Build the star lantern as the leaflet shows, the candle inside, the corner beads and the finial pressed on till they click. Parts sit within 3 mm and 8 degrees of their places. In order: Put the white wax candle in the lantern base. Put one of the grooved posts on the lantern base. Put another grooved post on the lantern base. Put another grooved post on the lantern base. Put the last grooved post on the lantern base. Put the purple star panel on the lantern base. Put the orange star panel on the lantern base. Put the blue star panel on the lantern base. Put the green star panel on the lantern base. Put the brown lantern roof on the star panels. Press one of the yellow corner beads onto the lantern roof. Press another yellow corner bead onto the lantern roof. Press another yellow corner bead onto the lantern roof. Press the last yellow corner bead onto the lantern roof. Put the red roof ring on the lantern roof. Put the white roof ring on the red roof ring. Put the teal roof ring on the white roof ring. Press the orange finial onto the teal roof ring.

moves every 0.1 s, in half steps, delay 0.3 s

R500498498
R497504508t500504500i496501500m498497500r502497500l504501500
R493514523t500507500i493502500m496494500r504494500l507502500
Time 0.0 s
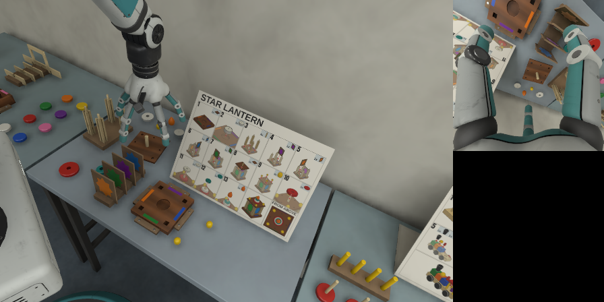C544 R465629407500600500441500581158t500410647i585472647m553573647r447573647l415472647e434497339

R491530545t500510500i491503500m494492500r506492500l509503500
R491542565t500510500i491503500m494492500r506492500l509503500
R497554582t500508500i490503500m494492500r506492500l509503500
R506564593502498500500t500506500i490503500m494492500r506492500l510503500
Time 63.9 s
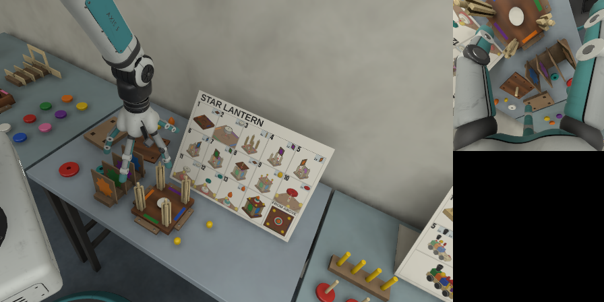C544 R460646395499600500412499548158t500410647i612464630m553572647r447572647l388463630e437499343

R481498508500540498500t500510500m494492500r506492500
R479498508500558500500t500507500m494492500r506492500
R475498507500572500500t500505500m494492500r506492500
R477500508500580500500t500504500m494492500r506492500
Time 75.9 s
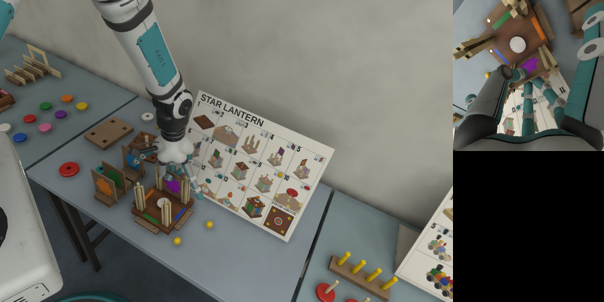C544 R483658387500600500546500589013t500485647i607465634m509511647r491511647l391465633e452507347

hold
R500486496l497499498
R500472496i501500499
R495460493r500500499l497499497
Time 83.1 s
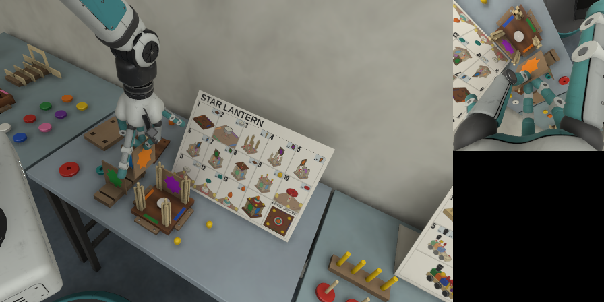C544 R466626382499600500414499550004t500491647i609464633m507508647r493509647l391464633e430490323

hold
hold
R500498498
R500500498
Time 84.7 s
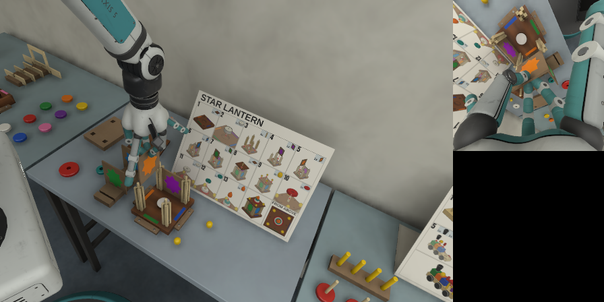C544 R468633383500600500413500550004t500491647i609464633m506508647r493509647l391464633e434492328

hold
hold
hold
hold
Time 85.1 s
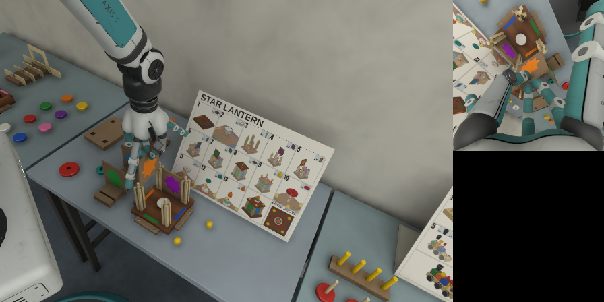C544 R468635383500600500413500550004t500491647i609464633m506508647r493509647l391464633e435493329

hold
R498508498
R498520498
R498534498
R498542498
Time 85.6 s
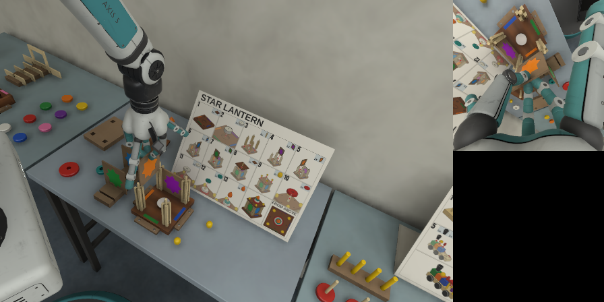C544 R468636383500600500413500550004t500491647i609464633m506508647r493509647l391464633e435493329

R498548496
R498550496
R500548498
R500544498
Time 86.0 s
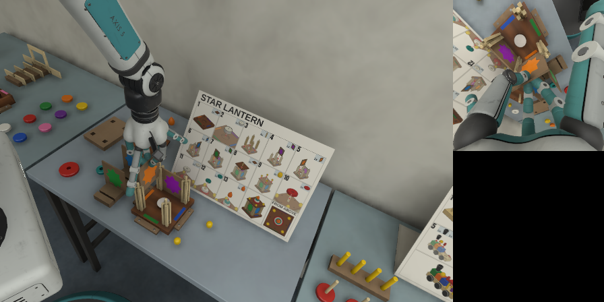C544 R468644383500600500413500550004t500491647i609464633m506508647r493509647l391464633e438495334

R498536498
R498528496
R500520496
R500514496t500502499m499499499r502498499
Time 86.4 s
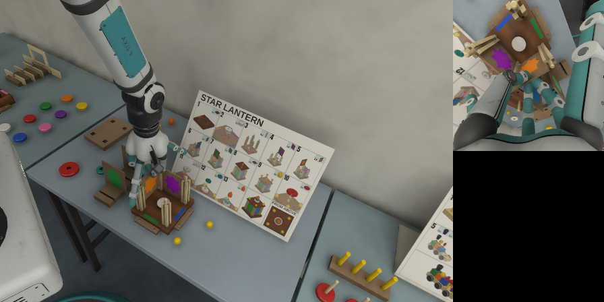C544 R468653383500600500413500550004t500491647i609464633m507508647r493509647l391464633e443501342

Rt500501500r501499500
R498500498t500499500m500501500r499500500
Rr499501500
Rt500499500m501501500
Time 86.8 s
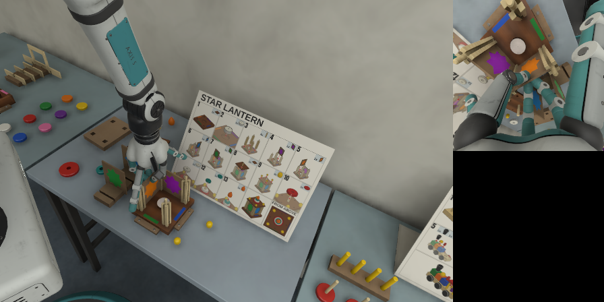C544 R468659383500600500413500550004t500491647i609464633m507508647r493509647l391464633e445504346

Rt500499500m501501500r499501500
Rt500497500m502503500r498503500
Rt500494500i501500499m503504500r498504500l499500499
Ri503499498m502503500r499503500l497499498
Ri504499497l497499497
Rl497499497
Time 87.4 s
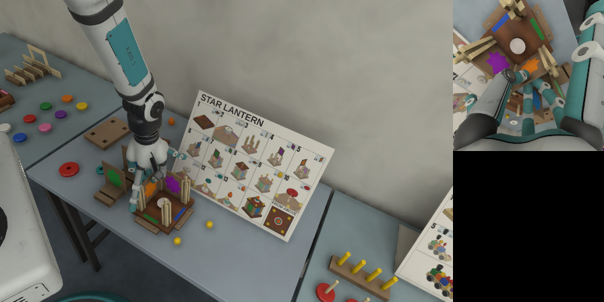C544 R468659383500600500413500550009t500489647i609464633m508510647r491510647l391464633e445504346

Rm500500499r500500499
Ri501500499l498500499
Ri502500498l499500499
hold
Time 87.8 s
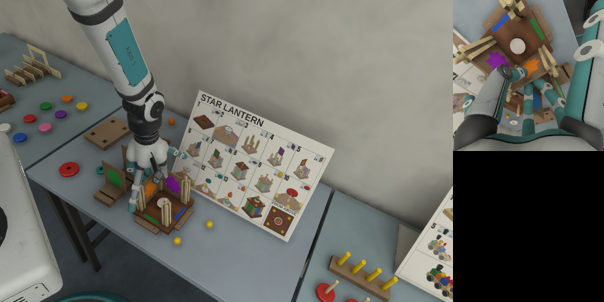C544 R468659383500600500413500550016t500484647i611464631m510513647r490513647l389464630e445504346

Ri503499497l499499499
Rl497499497
R500496498l497499497
R500484498
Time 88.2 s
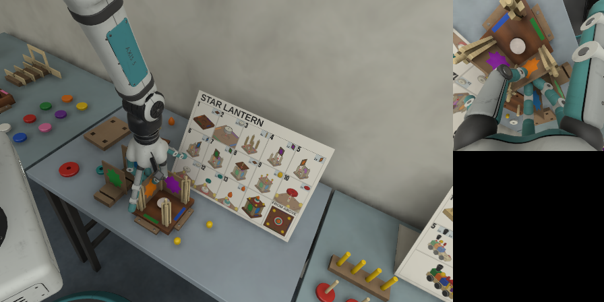C544 R468659383500600500413500550016t500484647i610464632m510513646r490513646l389464631e445504346

R498472498
R494464503500494500500
R487464511498486500500
R478470522498464498500
R470480531498442496500
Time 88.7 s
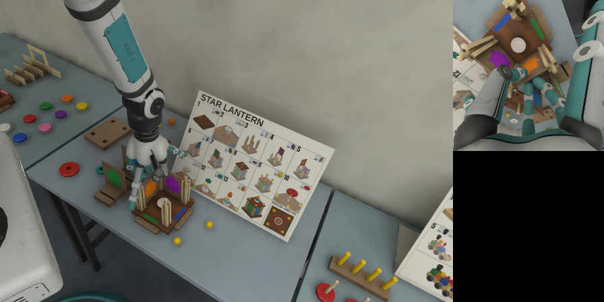C544 R468657383500600500413500550016t500484647i611464631m510513646r490513646l388464630e444502344

R468488535496426496500
R470490537494416497500
R472494537494412497500
R472496535492410497500
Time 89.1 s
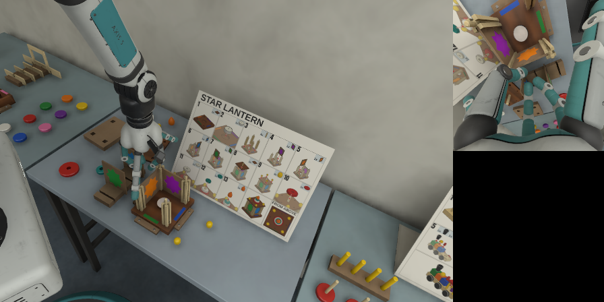C544 R464650386501600499405501532016t500484647i611464631m510513646r490513646l388464630e439499342

R474498537492410497500
R476498540492414499500
R475502542492422499500
R475504542492434499500
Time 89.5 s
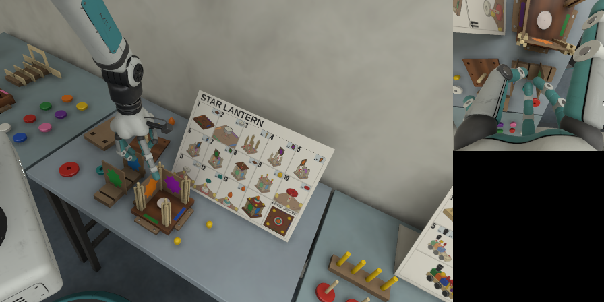C544 R457649396506600496408504462016t500484647i611464631m510513646r490513646l388464630e434501346

R480508536496458500500
R485510529498480500500
R491506513
hold
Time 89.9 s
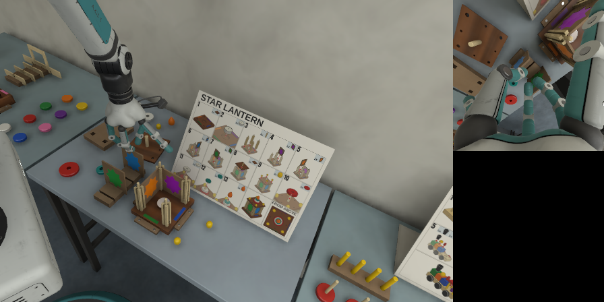C544 R452649404510599494440501420016t500484647i611464631m510513646r490513646l388464630e430504352

R500498496502500500500
hold
R500500498
R500510498
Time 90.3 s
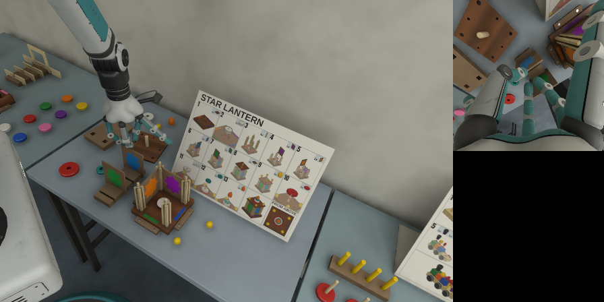C544 R450651409511599494453499412016t500484647i611464631m510513646r490513646l388464630e430506355

R500522498
R500530496
R500532498
R500528498
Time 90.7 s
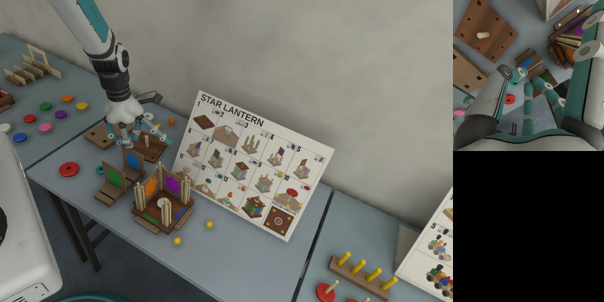C544 R450652409511599494453500412016t500484647i611464631m510513646r490513646l388464630e430506356

R500522498
R498514496
R498508496
hold
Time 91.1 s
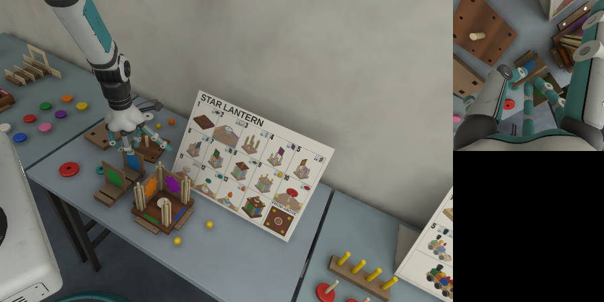C544 R450659409511599494453500412016t500484647i611464631m510513646r490513646l388464630e431510360

R500500498
Rt500503499i501499498m499499500r501499500l499500499
Rt500506499m497497500r503497500
hold
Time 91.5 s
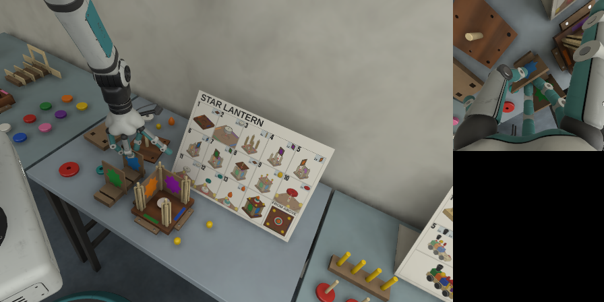C544 R450662409511599494453500412016t500484647i611464631m510513646r490513646l388464630e431512362

Rt500505500i503499497m497496500r503496500l498499498
Rt500504500m497496500r502496500
Rt500504500m497496500r503496500
Rt500499500m499499500r504495500
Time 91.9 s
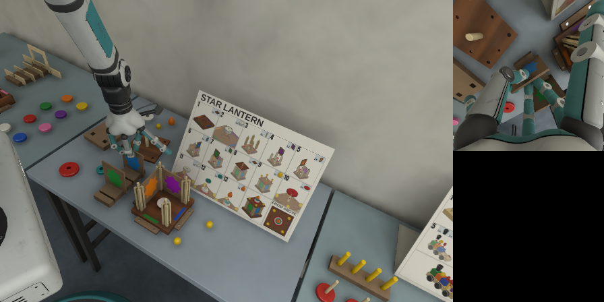C544 R450662409511599494453500412009t500489646i609464633m508511646r492511646l389464631e431512362

Rt500502498i502500498m498498498r502498498l500500499
Ri501500499l501500501
Rt500505498m497497498r502498497l502501502
Rt500504499i501500499
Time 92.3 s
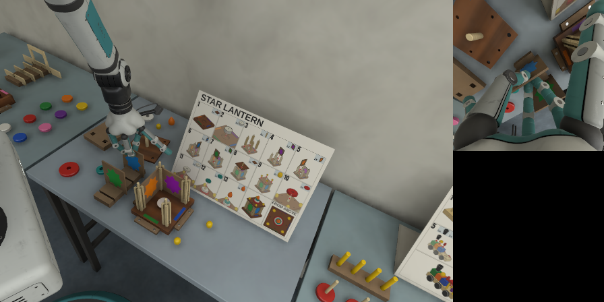C544 R450661409511599494453500412005t500491647i610464632m507509648r493509648l388464630e431512362

hold
Rl501500501
Ri502499498
R500494498
R498490498
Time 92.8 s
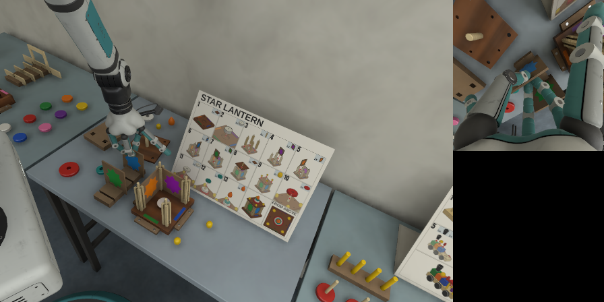C544 R450662409511599494453500412004t500491647i607465634m507508647r493508647l390465632e431512362

R498480496
R499470494
R499454490500502500500
R502440482500506500500
R513430471502524502500
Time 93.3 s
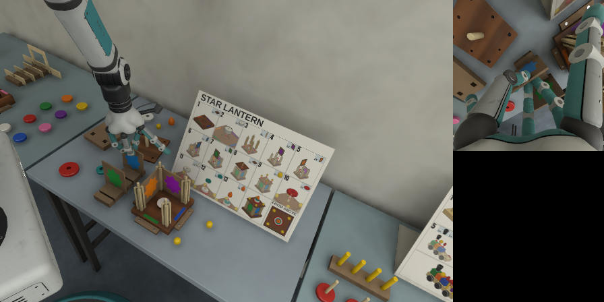C544 R450660409511599494453500412004t500491647i606465635m507508647r493508647l391465633e431511360

R526424461504546502500
R535424452502564502500
R538426446502576502500
R542434446502582502500
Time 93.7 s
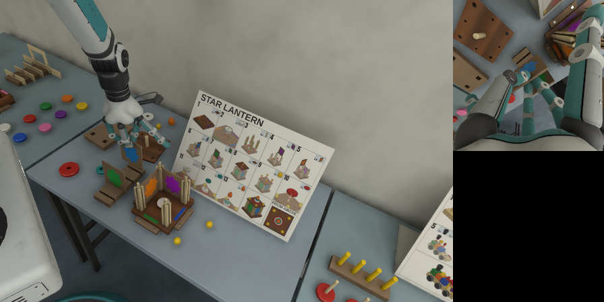C544 R451648406510599494446500416004t500491647i606465635m507508647r493508647l391465633e430503351

R546440445500584502500
R554450444498586502500
R561462440496584502500
R569476439496580502500
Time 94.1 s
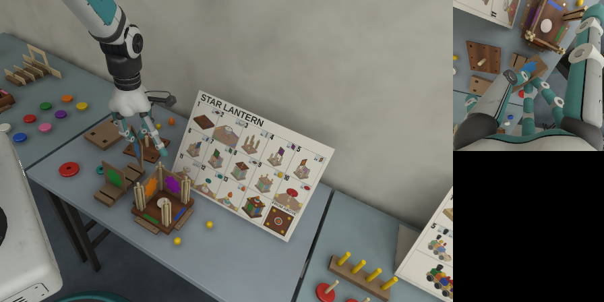C544 R459632395504600493410501456004t500491647i606465635m507508647r493508647l391465633e431495336

R573486440496574500500
R569496443494558499500
R562504450496540500500
R548510463498522500500
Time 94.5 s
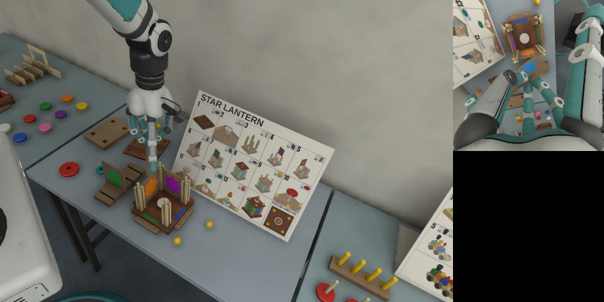C544 R470625385498600491401499510004t500491647i606465635m507508647r493508647l391465633e434492327

R533514473
R516512484
R505508492
R500504496
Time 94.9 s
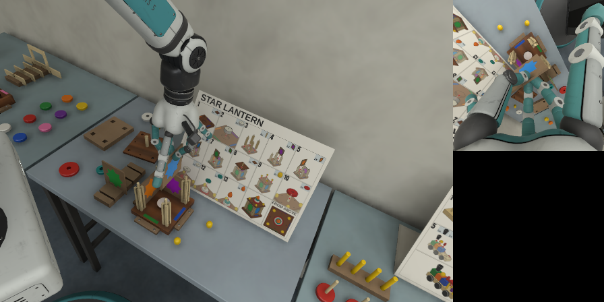C544 R484624374494599490412499548004t500491647i606465635m507508647r493508647l391464633e439492325

R498502498m497497498r503498499
hold
hold
hold
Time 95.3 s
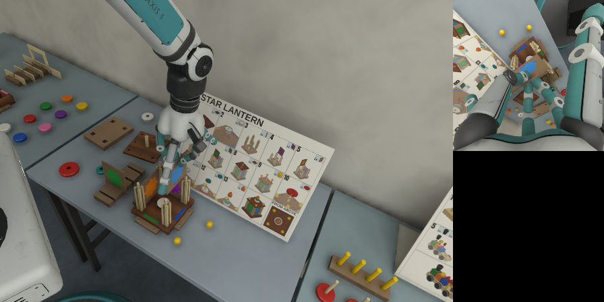C544 R488627371494599489413500549004t500491647i606465635m507508647r493508647l391465633e441493326

Rt500504498r502497498
hold
R498496496
hold
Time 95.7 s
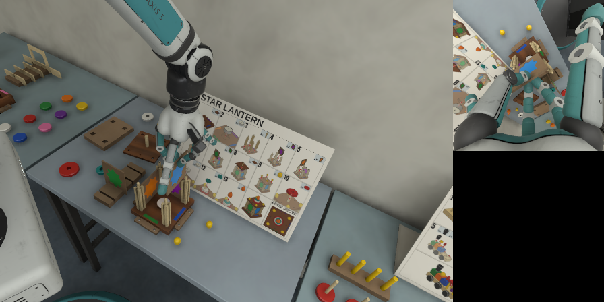C544 R488627372494599489413500549004t500492647i606465635m507508647r493509648l391465633e441493326

hold
hold
R500502496
R503506494
R503508494
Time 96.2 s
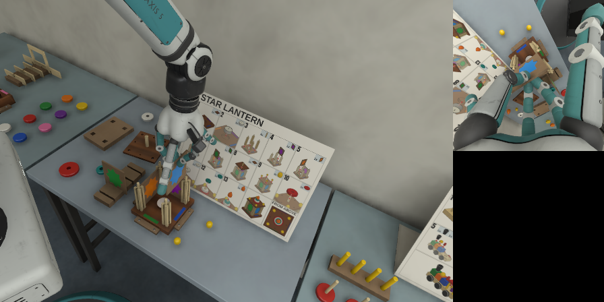C544 R487627371494599489413500549004t500492647i606465635m507508647r493509647l391465633e441493326

R500510496
R500512496
R500514496
R498514498
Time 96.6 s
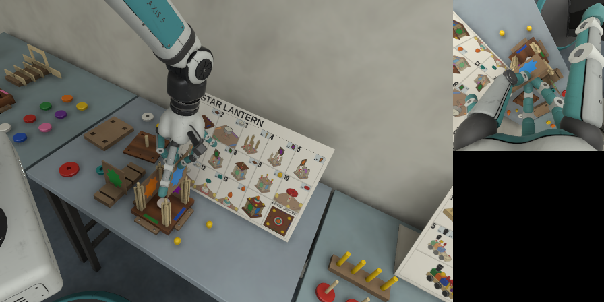C544 R488629371494599489413500549004t500492647i606465635m507508647r493509647l391465633e442494326

R498514498
R500512496
R500510496
R498508496
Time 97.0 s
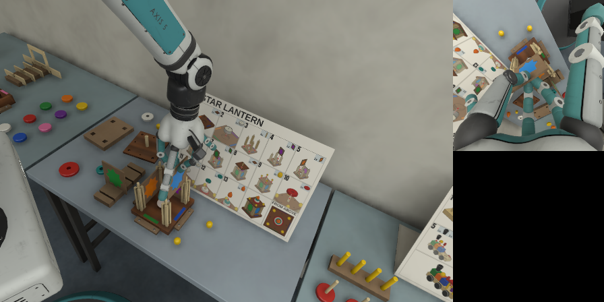C544 R488632371494599489413500549004t500492647i606465635m507508647r493509647l391465633e444495328

R498508498
hold
hold
hold
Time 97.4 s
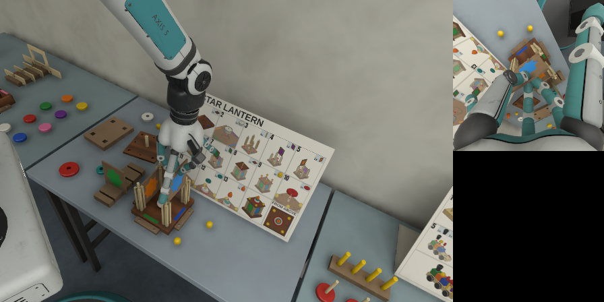C544 R488635371494599489413500549004t500492647i606465635m507508647r493509647l391465633e445496329

R498508496
R498522498
R498534498
R496540498
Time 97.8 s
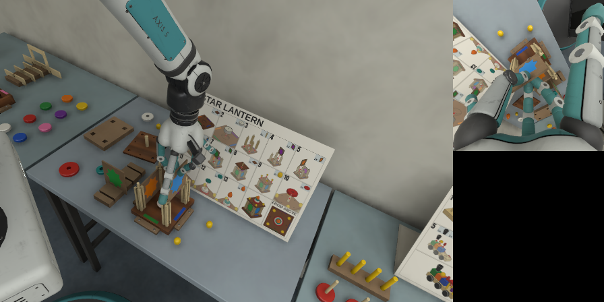C544 R488635371494599489413500549004t500492647i606465635m507508647r493509647l391464633e445496330

R496546498
R498550496
R500550496r503498498
R500546498
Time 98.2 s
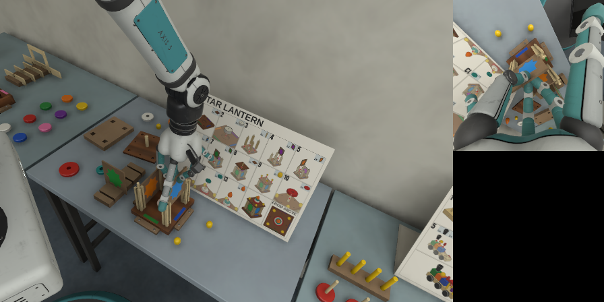C544 R487644371494599489413500549004t500492647i606465635m507509647r493509647l391465633e449499334

R498536498
R498528498
R498520496
R500514496t500503499i502500498m498498499r502498499
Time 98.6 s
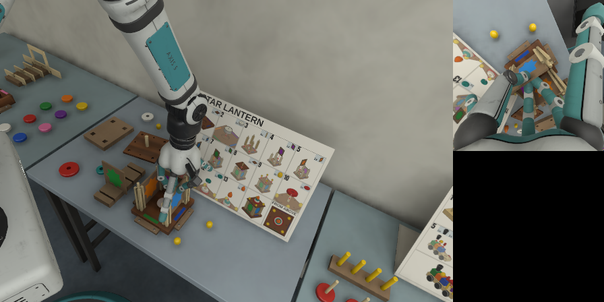C544 R487653371494599489413500549004t500492647i606465635m507509647r493509647l391465633e454504339

Rt500501500i501500499m499499500r501499500
R500500498t500499500i501500500m500500499r500501500
Rm500500499
Rt500499499m501501499r499501499
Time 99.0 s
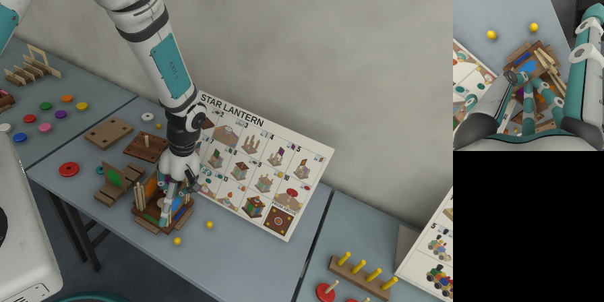C544 R487659371494599489413500549004t500492647i605466636m507509648r493509647l391465633e457507342

Rt500499500i501500500m501501500
Rt500497500i499500501m502503500r498503500
Rt500494500i502499498m503504500r497504500l499500499
Ri504499496m502503500r498503500l497499498
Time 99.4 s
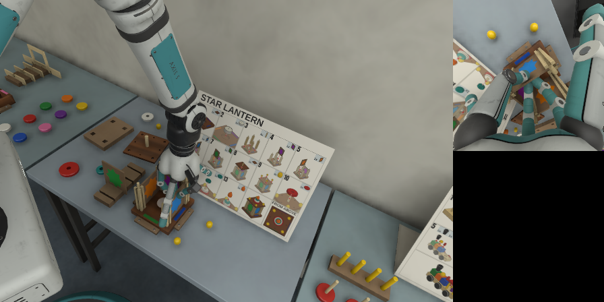C544 R487659371494599489413500549007t500490647i606466635m508510647r492510647l391465633e457507342

Rl497499497
Ri507498494l497499497
Ri506498495m499500500
Ri506498494r501500500l498500498
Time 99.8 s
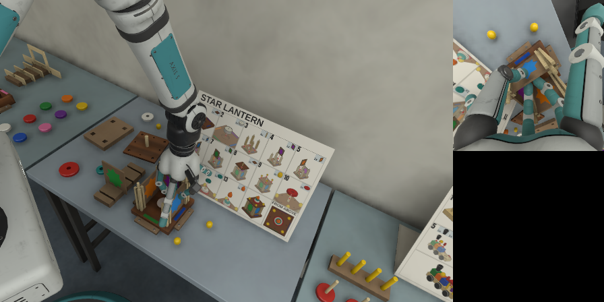C544 R487659371494599489413500549016t500485647i606466635m510513647r490513647l391464632e457507342

Ri503499497l499500499
hold
R498496498
R498484498
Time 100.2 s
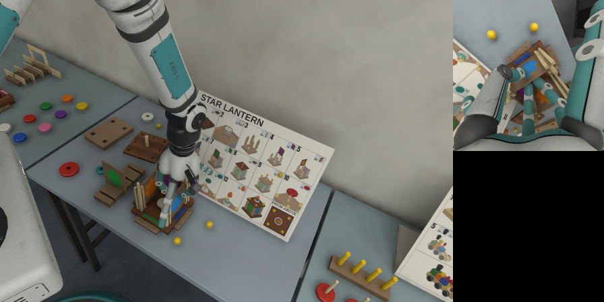C544 R487659371494599489413500549016t500484647i612464630m510513647r490514647l388464630e457507342

R498470498
R490462503500504498500
R477462510498510496500
R456470519497530492500
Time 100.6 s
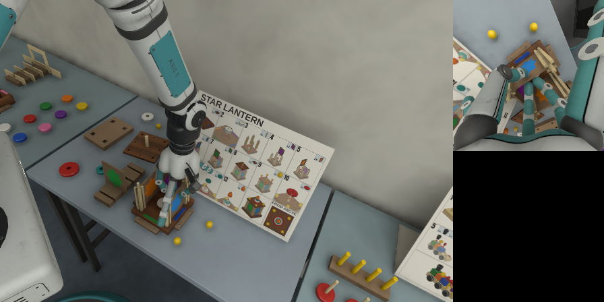C544 R487656371494599489413500549016t500484647i613463629m509513647r491513647l388464629e456506341

R439478528498550486500
R437484527498558482500
R445490524500560480500
R449494521502562480500
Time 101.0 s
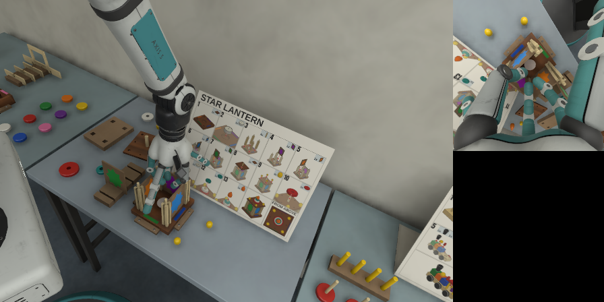C544 R480650375497599489422505562016t500484647i613463629m509513647r491513647l388464629e449502339

R450494519502562482500
R452496519504560480500
R452498519506560481500
R450500519508560481500
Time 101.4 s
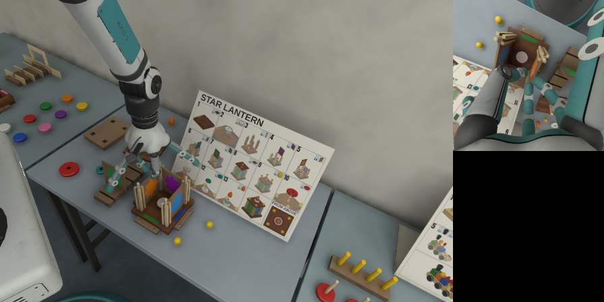C544 R468648380507599488458514590016t500484647i613463629m509513647r491513647l388464629e440499341

R448500518508560481500
R446500518508560481500
R439502522510560479500
R429506522512558479500
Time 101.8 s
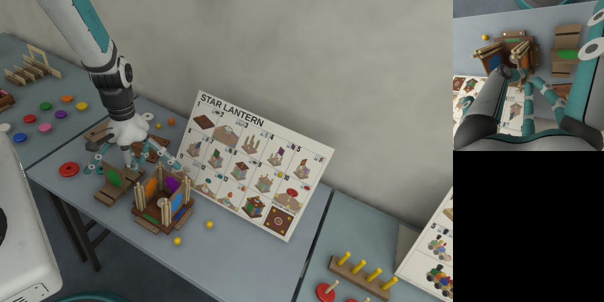C544 R458648385516598487503513599016t500484647i613463629m509513647r491513647l388464629e432498343

R436512519511542487500
R452516513505520494500
R475510505
R492504501
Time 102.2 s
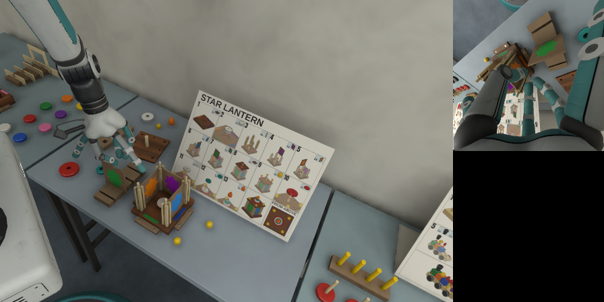C544 R444649390525596486544502590016t500484647i613463629m509513647r491513647l388464629e424500348

hold
hold
hold
hold
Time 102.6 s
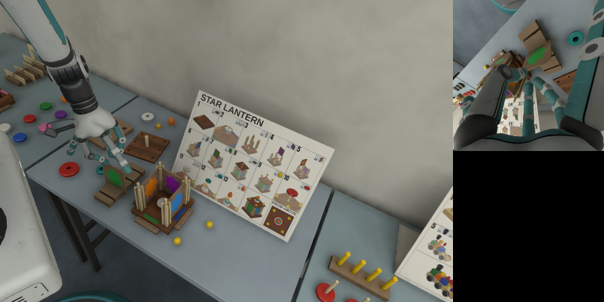C544 R440651391526595485549500587016t500484647i613463629m509513647r491513647l388464629e420502351

hold
R500498498
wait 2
R500512498
R500524498502498500500
R500532498
R500532498500498500500
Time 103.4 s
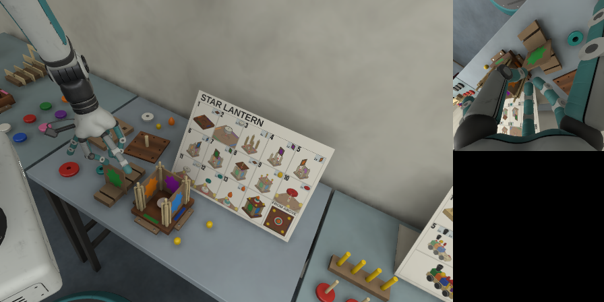C544 R440651391526596485549500587016t500484647i613463629m509513647r491513647l388464629e420502351

R500528498
R500522498
R500514498
R500508498
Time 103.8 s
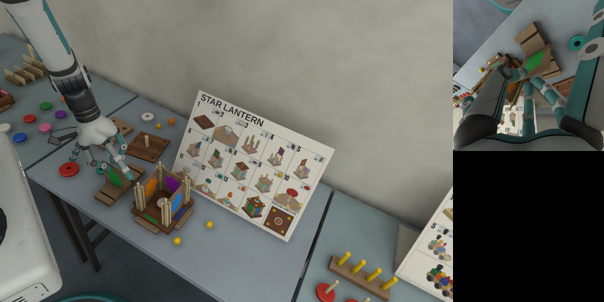C544 R440658391526596486548500588016t500484647i613463629m509513647r491513647l388464629e421506356

hold
hold
Rt500502500m499498500r501498500
Rt500506500m497495500r503495500
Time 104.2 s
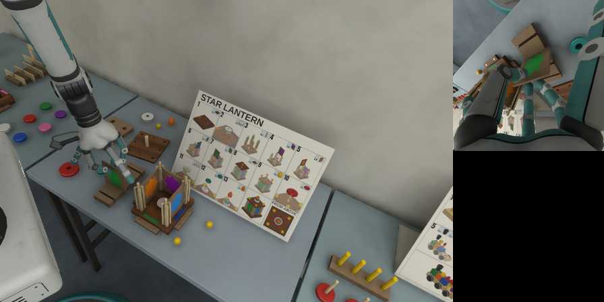C544 R440661391526596486548500588016t500484647i613463629m509513647r491513647l388464629e421508359

hold
Rt500506499m496495499r503495499
Rt500506499m495494500r504495499
Rt500502500m495494502r505495501
Rt500502498i499500501m497497497r502498498l501500501
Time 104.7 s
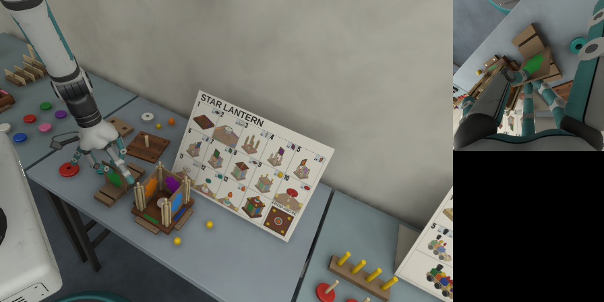C544 R440661392526596486548500588007t500490647i613463629m507509648r493510647l388464629e421508359

Ri496501503l503501503
Ri496501504l505501504
Ri496501504l505501504
Ri496501503m498498498
